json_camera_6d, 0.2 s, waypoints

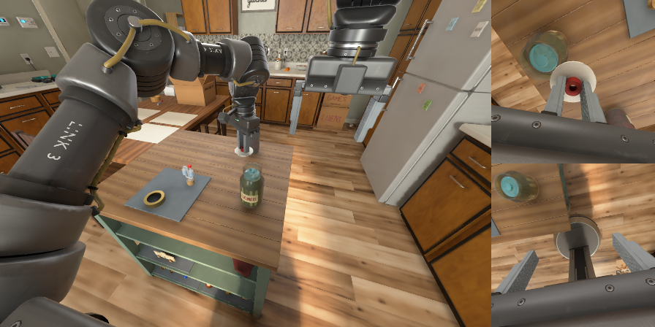R 154 -63 316, 0 80 60, 97 15 -20, 110. L -7 -58 585, 0 80 60, -58 -49 65, 23. Base. Camera 530, 0 -80 -60
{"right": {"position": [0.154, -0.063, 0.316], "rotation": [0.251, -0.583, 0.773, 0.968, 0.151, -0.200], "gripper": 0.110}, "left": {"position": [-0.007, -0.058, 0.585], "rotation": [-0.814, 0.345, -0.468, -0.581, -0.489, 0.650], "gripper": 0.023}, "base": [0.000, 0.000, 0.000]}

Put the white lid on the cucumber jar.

{"right": {"position": [0.155, -0.064, 0.316], "rotation": [0.251, -0.582, 0.773, 0.968, 0.152, -0.200], "gripper": 0.110}, "left": {"position": [-0.006, -0.059, 0.585], "rotation": [-0.815, 0.345, -0.466, -0.580, -0.490, 0.651], "gripper": 0.000}, "base": [0.000, 0.000, 0.000]}
